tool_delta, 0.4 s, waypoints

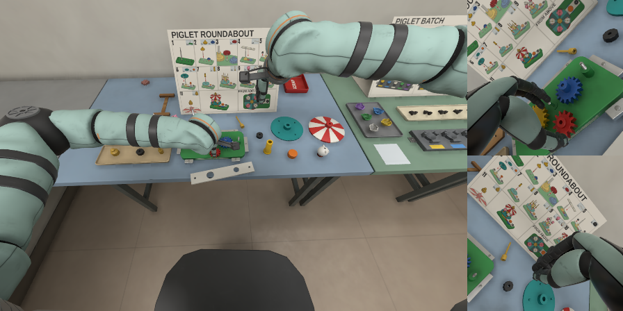R 77 309 390, -1 100 -2, -5 1 100, 0, tips 13 36 104, 20 42 105, 5 42 105. L -67 457 335, 1 100 0, 8 0 -100, 51, tips 12 -7 104, 20 -71 106, 5 -71 105. Base. Head 1 46. Camera 518, 0 84 54, 100 0 0

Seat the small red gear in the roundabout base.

R500500500500500500500t500504498i499498499m500498499 L499501505500499499501t500500500i500500500m500500500 B500500500
